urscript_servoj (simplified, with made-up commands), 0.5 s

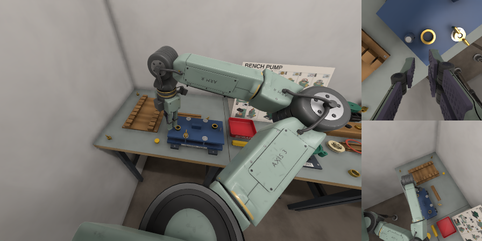R joints 49 107 -69 126 -64 96 123, 560 113 136, 0 0 -100, -66 -75 0, 20. Torso joints 591. Base. Camera 234 13 519, 66 11 -74, 16 -99 0
servoj([0.8500, 1.8694, -1.2017, 2.1906, -1.1138, 1.6816, 2.1475])
rq_move(211)
set_torso([0.591])
set_base([0.000, 0.000, 0.0000])

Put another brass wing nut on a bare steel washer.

servoj([0.6344, 1.8001, -1.1966, 2.1404, -1.1711, 1.7506, 1.2422])
rq_move(195)
